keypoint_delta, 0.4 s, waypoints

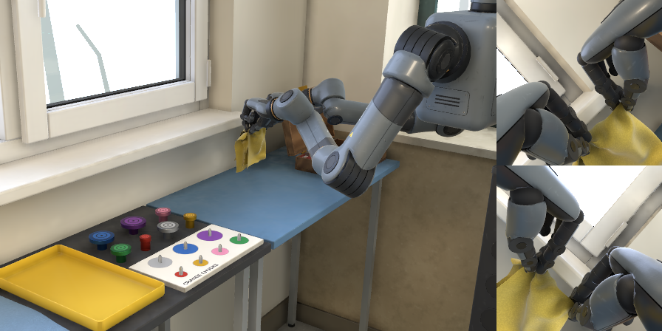R 62 453 1854, -53 83 16, -81 -55 19, 0, tips 16 39 124, 24 52 125, 6 45 121, -14 43 55. L 23 449 1786, -36 83 42, 49 56 -67, 0, tips 15 -39 123, 24 -49 125, 6 -51 123, -14 -43 57. Base. Camera 618, 1 30 95, 100 -3 0

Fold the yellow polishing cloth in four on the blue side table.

R500500500t503520493i499486494m500498499r500500501 L500500500t509460477i498522488m500516489r500500500 B500500500
